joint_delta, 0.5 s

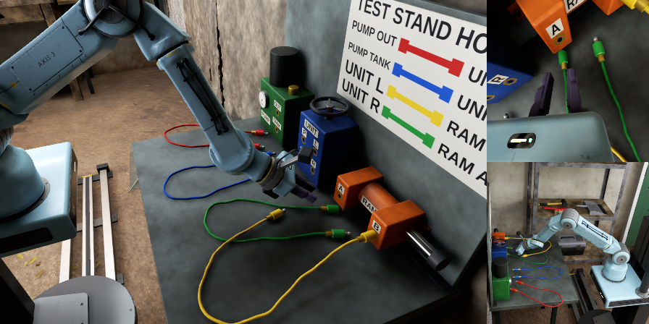R joints 9 52 -23 101 -8 -33 -140, 684 -290 58, 75 -37 -55, -44 -90 0, 23. Torso joints 504. Base. Camera 372 -734 551, 27 75 -60, 93 -36 -2

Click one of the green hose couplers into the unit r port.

R504552507444523511492500
